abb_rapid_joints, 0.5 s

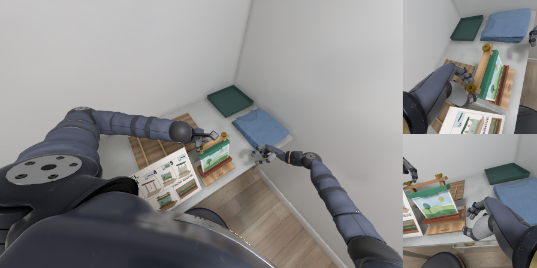R joints 28 33 -40 69 104 -60 -24, 498 -123 944, -44 62 -65, 82 58 0, 25, tips 16 27 124, 23 68 126, 7 67 125, -10 40 66, -22 39 60. L joints 51 54 -79 133 31 -81 93, 403 148 1041, -12 -18 -98, -97 -17 15, 28, tips 16 -26 124, 24 -69 125, 6 -69 125, -10 -40 60, -22 -39 55. Torso joints 887. Base. Head 22 55. Camera 117 28 1587, 53 22 -82, 38 -93 0
T_ROB_R: MoveAbsJ [27.7,32.6,-39.5,68.5,104.3,-60.2,-24.1], vmax, fine, tool0;
T_ROB_R: g_MoveTo 25.4;
T_ROB_R: Set_thumb [15.5,26.9,124.3];
T_ROB_R: Set_index [23.4,67.5,125.7];
T_ROB_R: Set_middle [6.6,67.1,125.2];
T_ROB_R: Set_ring [-10.1,40.1,65.6];
T_ROB_R: Set_little [-21.5,39.3,59.8];
T_ROB_L: MoveAbsJ [50.9,53.6,-79.2,132.9,30.8,-81.0,92.9], vmax, fine, tool0;
T_ROB_L: g_MoveTo 28.5;
T_ROB_L: Set_thumb [15.8,-25.6,124.0];
T_ROB_L: Set_index [23.7,-68.8,125.0];
T_ROB_L: Set_middle [6.4,-69.3,125.0];
T_ROB_L: Set_ring [-9.8,-40.2,60.0];
T_ROB_L: Set_little [-21.8,-39.3,54.6];
Set_torso [886.6];
Set_base [0.0,0.0,0.0];
Set_head [22.0,55.0];

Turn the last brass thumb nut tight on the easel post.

T_ROB_R: MoveAbsJ [27.6,32.8,-39.5,69.1,104.1,-60.0,-23.8], vmax, fine, tool0;
T_ROB_R: g_MoveTo 25.3;
T_ROB_R: Set_thumb [15.6,26.9,124.3];
T_ROB_R: Set_index [23.4,67.6,125.7];
T_ROB_R: Set_ring [-10.1,40.1,65.8];
T_ROB_R: Set_little [-21.3,39.3,59.8];
T_ROB_L: MoveAbsJ [51.5,39.5,-76.1,126.5,38.1,-111.0,124.8], vmax, fine, tool0;
T_ROB_L: g_MoveTo 20.1;
T_ROB_L: Set_thumb [15.6,-32.4,123.1];
T_ROB_L: Set_index [23.6,-64.9,125.0];
T_ROB_L: Set_middle [6.4,-65.2,125.0];
T_ROB_L: Set_ring [-9.8,-40.2,64.6];
T_ROB_L: Set_little [-20.7,-38.6,59.3];
Set_torso [885.5];
Set_head [21.9,55.0];
